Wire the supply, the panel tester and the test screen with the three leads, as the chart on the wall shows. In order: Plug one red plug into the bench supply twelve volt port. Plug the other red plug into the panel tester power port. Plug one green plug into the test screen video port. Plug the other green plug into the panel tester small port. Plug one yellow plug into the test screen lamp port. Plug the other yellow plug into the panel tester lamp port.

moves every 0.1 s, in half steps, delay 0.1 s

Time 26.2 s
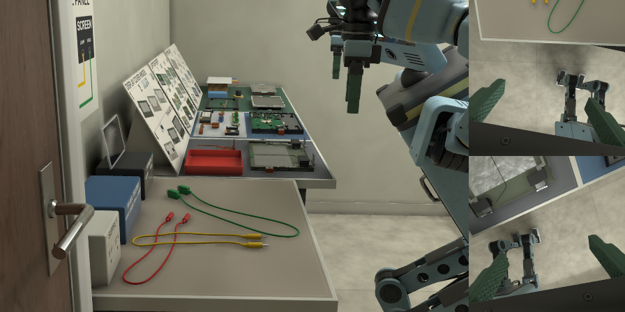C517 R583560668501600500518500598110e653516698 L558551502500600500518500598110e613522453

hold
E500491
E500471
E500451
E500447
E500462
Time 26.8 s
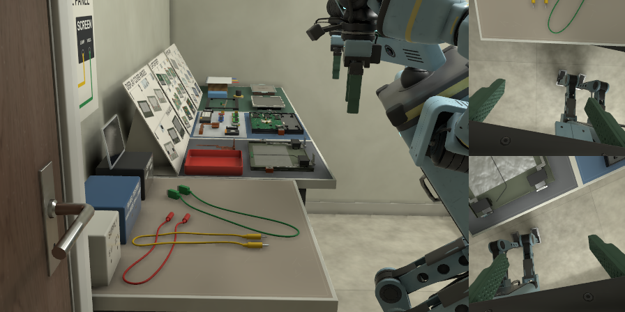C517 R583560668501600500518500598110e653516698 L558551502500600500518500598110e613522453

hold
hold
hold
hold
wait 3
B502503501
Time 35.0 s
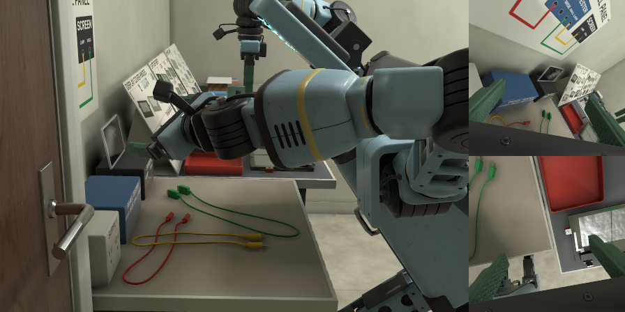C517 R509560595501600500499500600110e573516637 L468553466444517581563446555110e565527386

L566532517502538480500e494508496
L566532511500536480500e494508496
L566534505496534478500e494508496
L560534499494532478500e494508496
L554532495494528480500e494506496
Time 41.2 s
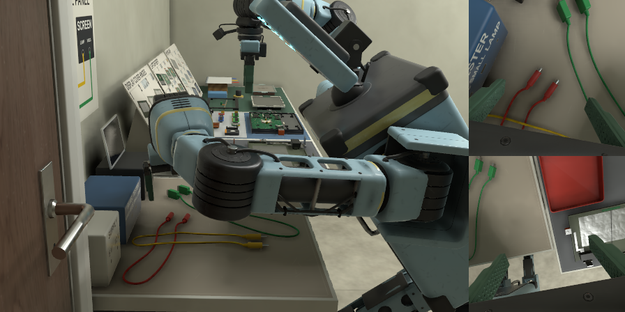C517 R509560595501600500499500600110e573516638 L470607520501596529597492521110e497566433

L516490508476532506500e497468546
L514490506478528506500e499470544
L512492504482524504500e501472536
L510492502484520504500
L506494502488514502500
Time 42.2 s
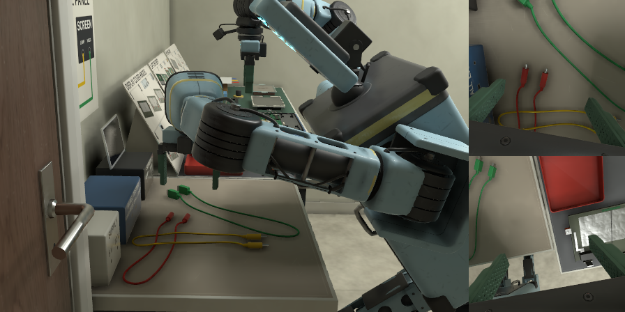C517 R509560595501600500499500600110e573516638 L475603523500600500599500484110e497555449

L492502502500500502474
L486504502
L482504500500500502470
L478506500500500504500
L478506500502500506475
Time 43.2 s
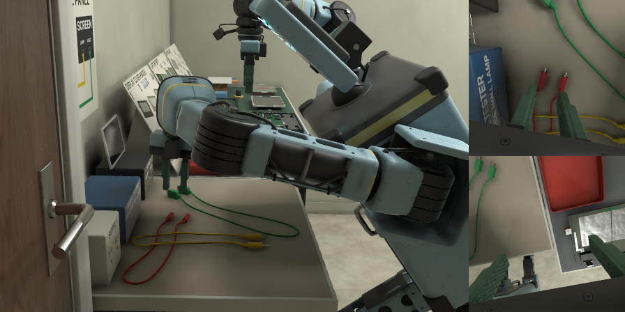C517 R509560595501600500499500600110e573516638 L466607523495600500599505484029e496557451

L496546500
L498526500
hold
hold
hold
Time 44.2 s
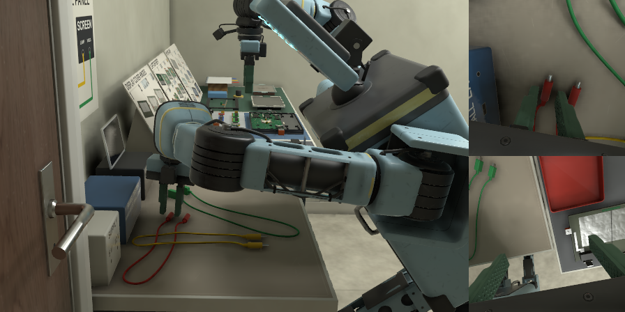C517 R509560595501600500499500600110e573516638 L464621521493600500598507484024e495563449

hold
L500500500
L500500500500500500476
hold
hold
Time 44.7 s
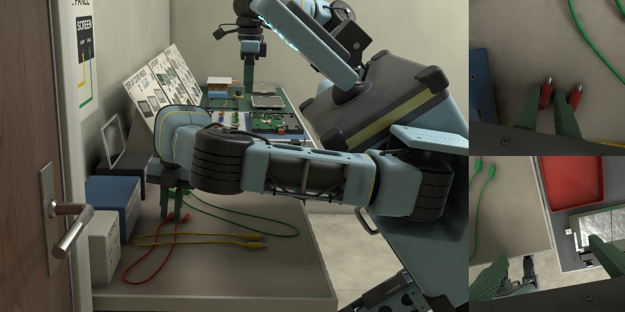C517 R509560595501600500499500600110e573516638 L464622521493600500598507484013e495565449

hold
L500500504
L502500516e500494516
L506500528e500494526
L507498532e499498530
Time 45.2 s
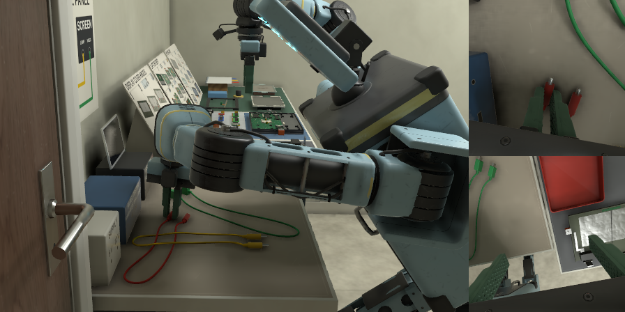C517 R509560595501600500499500600110e573516638 L464622524493600500598507484011e495564450

L505498532e499502530
L502500520e500502520
L502502506500500500514e500498508
L500500500
hold
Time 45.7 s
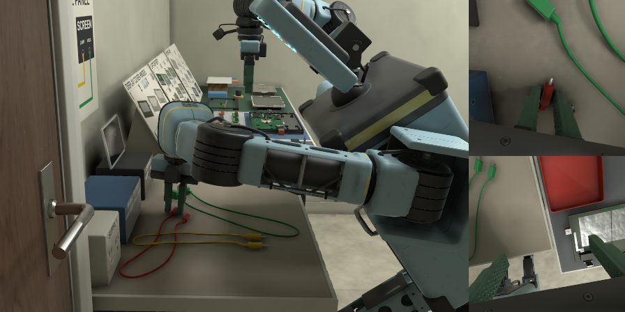C517 R509560595501600500499500600110e573516638 L466622529493600500598507484024e495564456

hold
L500498500
L500486500
L500474500500500500504
L500470506500500492500
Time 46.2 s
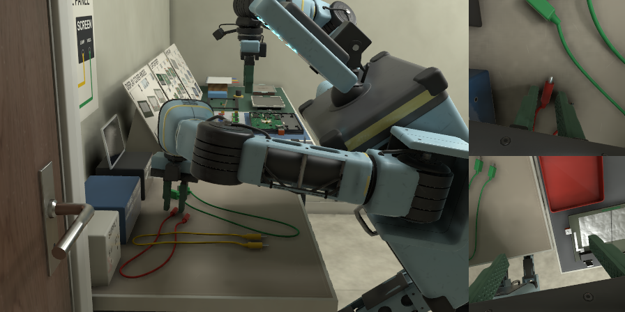C517 R509560595501600500499500600110e573516638 L465620529493600500598507484025e495563456

L502474512500500486500
L502486510500500490500
L500496504
hold
hold
L500500500
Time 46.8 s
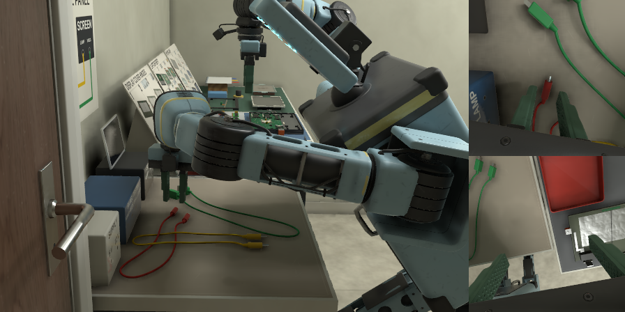C517 R509560595501600500499500600110e573516638 L466616531499600500599501484029e495562459

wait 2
L500502498
L500506496
L500510494
L500510492
L498510492500502498500
L498510494
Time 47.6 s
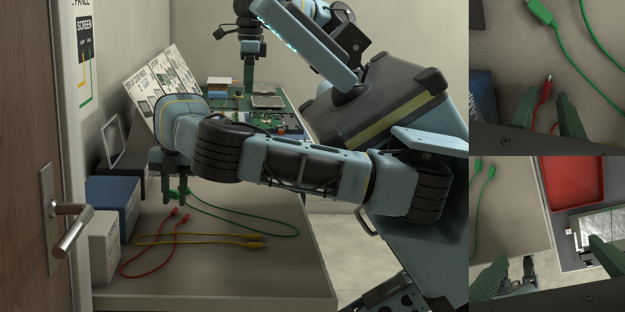C517 R509560595501600500499500600110e573516638 L466617530499600500599501484029e495563458

L500510494
L500510496
L500510498
L500512500
L500512500
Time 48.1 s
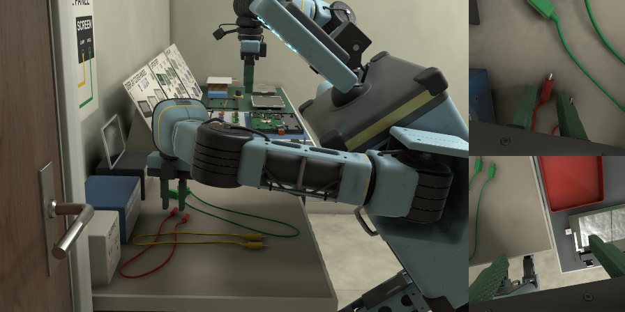C517 R509560595501600500499500600110e573516638 L466620528500600500599500483029e495565457

L500512500
L500510500
L500512500
L500512500
L500512500
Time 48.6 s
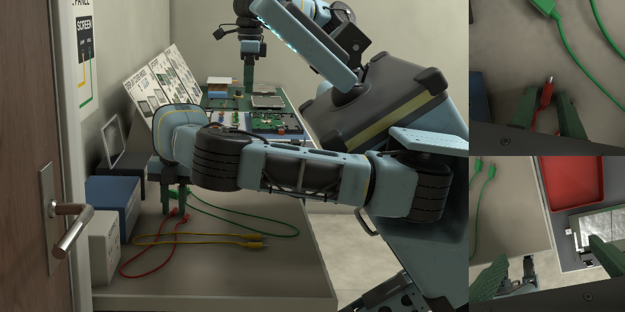C517 R509560595501600500499500600110e573516638 L466623528500600500599500483029e494567457

L500500500
hold
hold
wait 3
L500498502
L500498502500500500472
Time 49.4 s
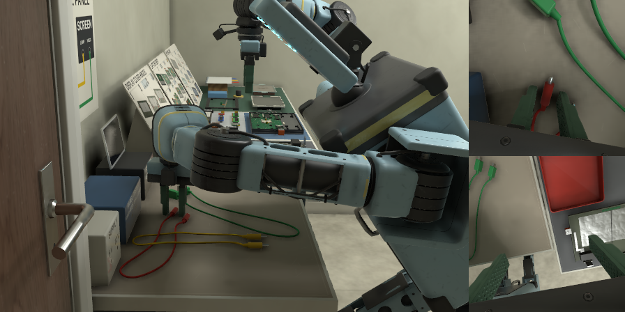C517 R509560595501600500499500600110e573516638 L466623528500600500599500483029e494567457

hold
hold
hold
hold
hold
L500478496
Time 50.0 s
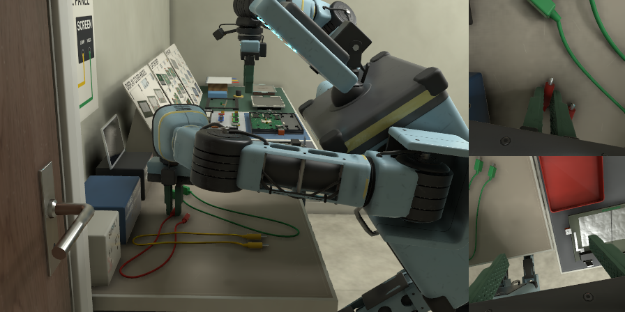C517 R509560595501600500499500600110e573516638 L466623529500600500599500483011e494567457

L500456490500496500500
L499440468500480500500
L495440444500458500500
L493460422500438500500e507470432
L495486412500424500500e511478424
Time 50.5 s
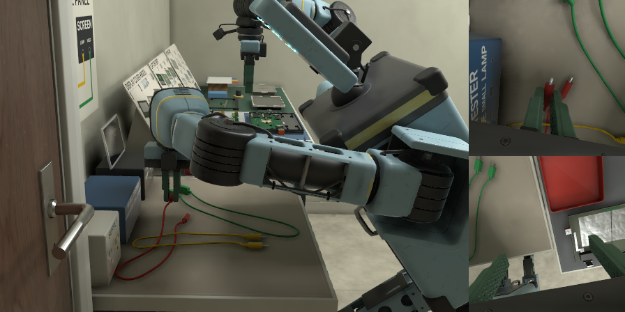C517 R509560595501600500499500600110e573516638 L465611520500600500600500505011e495561451

L496498408500418500500
L496500406500416498500
L496500406500416498500
L496500406498416500500e525490428
L496500406498416500500e531486429
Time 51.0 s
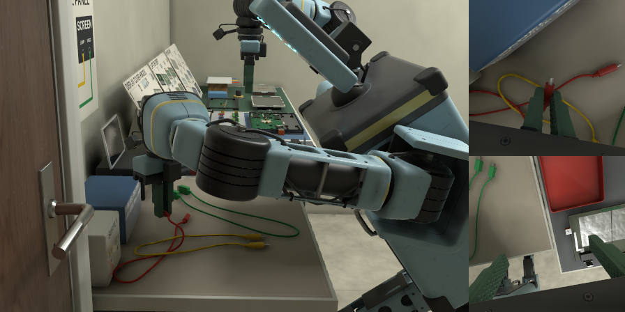C517 R509560595501600500499500600110e573516638 L463610494500600500568500574011e499559429

L496500408500416500500
L487508412500420498500
L477516422500430500500
L471526449500454500500
L468528477500480500500
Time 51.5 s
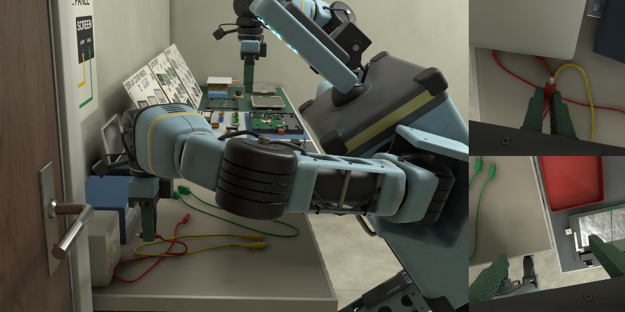C517 R509560595501600500499500600110e573516638 L460612471501600500503500600011e507558412

L478518494
L492506500
hold
hold
L500500500
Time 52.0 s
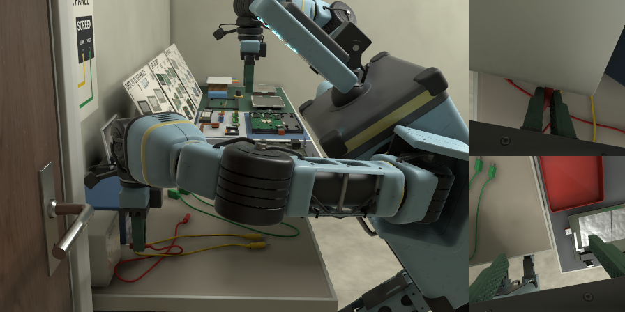C517 R509560595501600500499500600110e573516638 L456615470501600500498500600011e506561412

L496500498
L492500494
L492502492498498500500
L492502494
L490500498
L488500498
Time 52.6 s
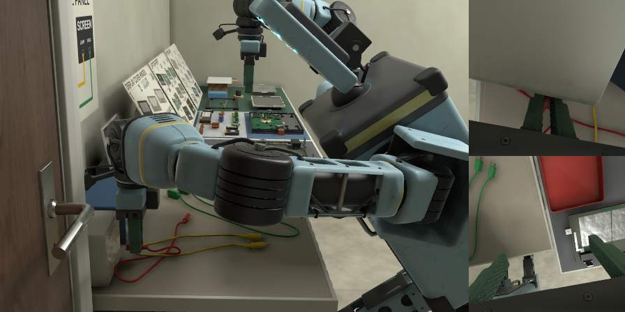C517 R509560595501600500499500600110e573516638 L454616469501600500497500600011e506561412

L488500500
L488500500e500494508
L488500500
L488500500
L488500500
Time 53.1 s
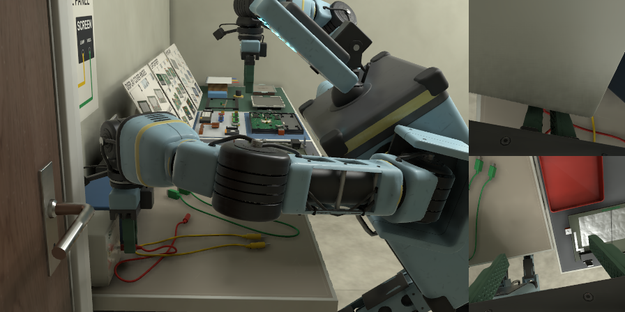C517 R510560595500600500499500600110e573516637 L452616468501600500498501600011e505560414

L488500500
L484500500
L482500500
L482500500
L484500500
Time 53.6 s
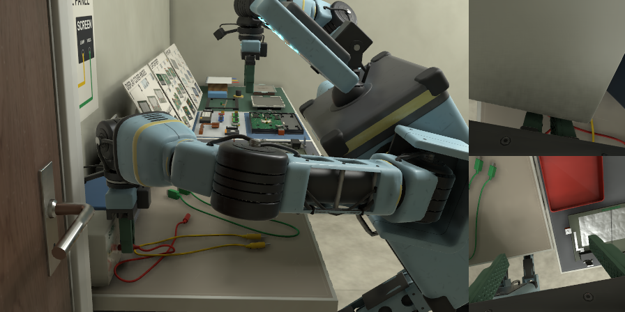C517 R510560595500600500499500600110e573516638 L451616468502600499498501600011e504561415

L482500500
L480500500
L476500500
L496502500500500500500
L496502500500500504500
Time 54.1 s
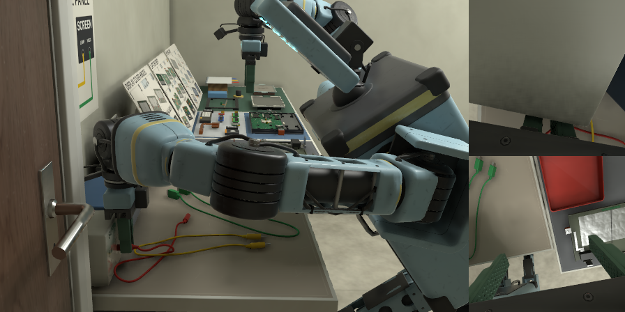C517 R510560595500600500498500600110e573516638 L450616468504600499498501600011e504561416

hold
hold
hold
hold
L498500502502500504500
L500500502
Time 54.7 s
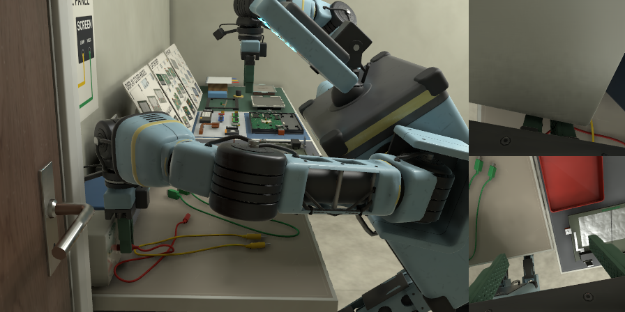C517 R509560595501600500499500600110e573516638 L450616468503600499498501600011e504561415

hold
hold
L500500500500500500514
hold
hold
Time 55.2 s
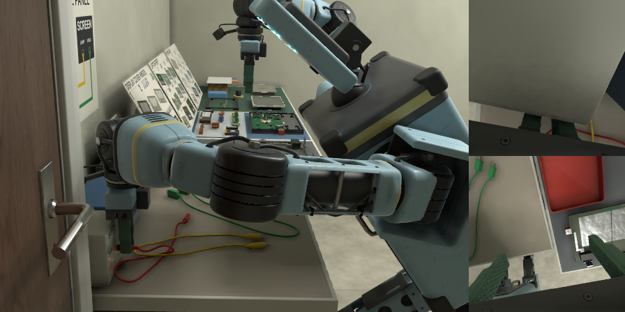C517 R509560595501600500499500600110e573516638 L450616468501600500498500600021e505561414

hold
L502496500
L504480500
L510462504500504502500
L520454526500524500500
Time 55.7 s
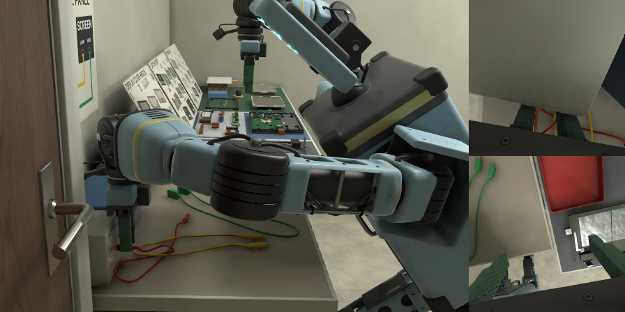C517 R509560595501600500499500600110e573516638 L451613468501600500498500600025e505560414

L529456553500548500500
L535474575500568500500e487482534
L537494585500578500500e483488542
L537504589500582498500
L536504591500582498503
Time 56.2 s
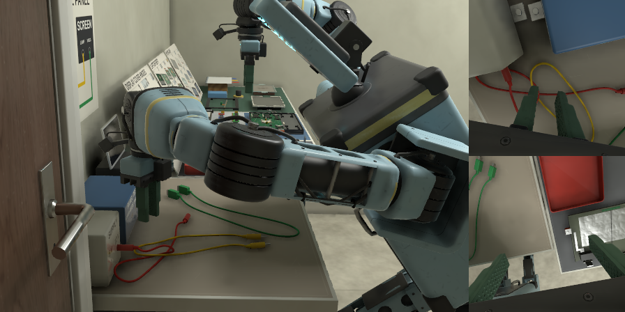C517 R509560595501600500499500600110e573516638 L460606486500600500551500586025e503556421

L535504589502582500500
L537504589502582500500e481506558
L537504589500582500500e483500566
L535506589500582500500e485502570
L533522583500576498500e487514562
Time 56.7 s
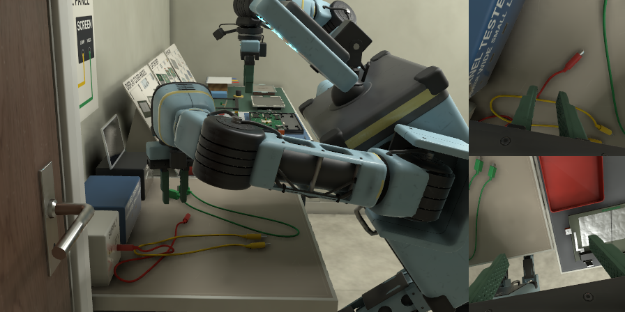C517 R509560595501600500499500600110e573516638 L469607510500600500597500526028e498557436

L529540568500564498500e489522554
L517546542502538500500e491528532
L508544516502516500500e494526512
L502528502
hold
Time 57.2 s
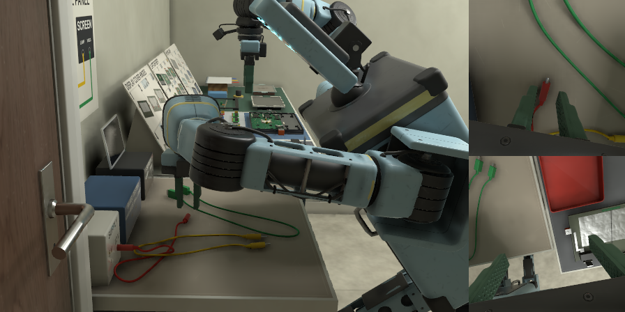C517 R509561595501600500499500600110e573516637 L475617522501600500599499486028e495563448

hold
hold
L498500498
L498502496
L498506492
L498508490
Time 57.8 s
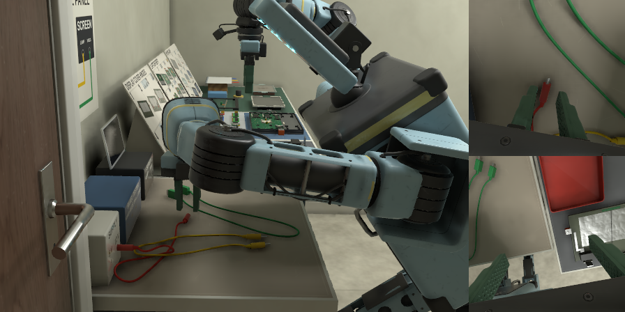C517 R509560595501600500499500600110e573517637 L474618522501600501599500486028e495563447

L496508490498500502500
L498506492
L498506494
L498508496
L500512498
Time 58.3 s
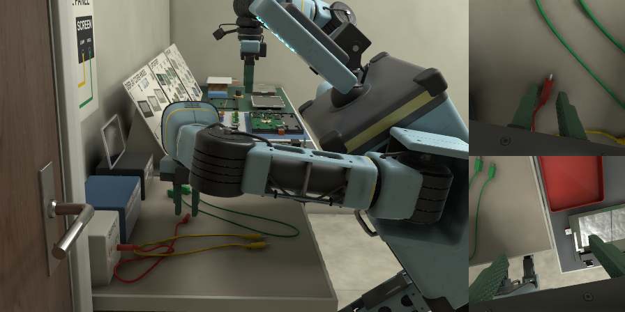C517 R509560595501600500499500600110e573517637 L474620520500600500599500486028e495564446

L500512500
L500512500
L500510500
L500510500
hold
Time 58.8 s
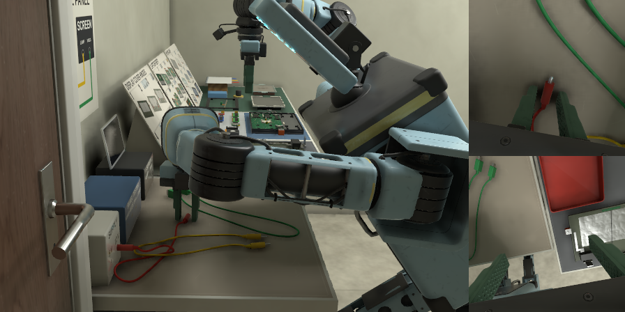C517 R509560595501600500499500600110e573517637 L474623519500600500599500486028e495566445

hold
L500500500500502500473
hold
hold
hold
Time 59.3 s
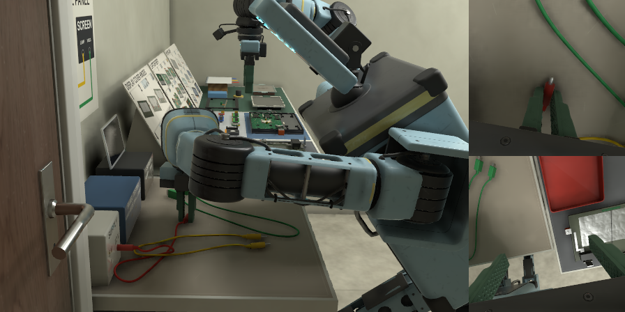C517 R509560595501600500499500600110e573517637 L474623519500600500599500485011e495566445

hold
hold
L498480498
L496458494500496500500
L490440486500478500500
L486438476500458500500e508460484
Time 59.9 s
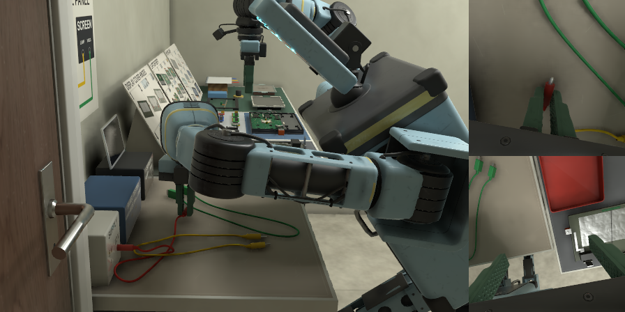C517 R509560595501600500499500600110e573517637 L473617518500600500599500488011e495565445

L483458468500438500500e510468478
L483484466500424500500e506486474
L483498466500418500500e506492474
L483500466500418502500e506490476
L483500464500418502500e506494474
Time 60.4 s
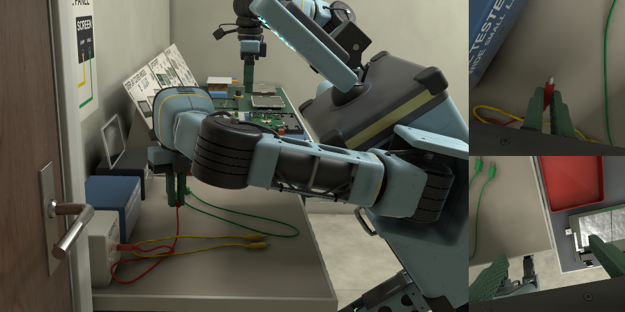C517 R509560595501600500499500600110e573516638 L468610510500600500586500551011e497558439

L483500464500418500500e506494476
L483500466500418500500e506492480
L481502466500418500500e506494480
L475508468500420500500e504502482
L467516469500428500500e502502490
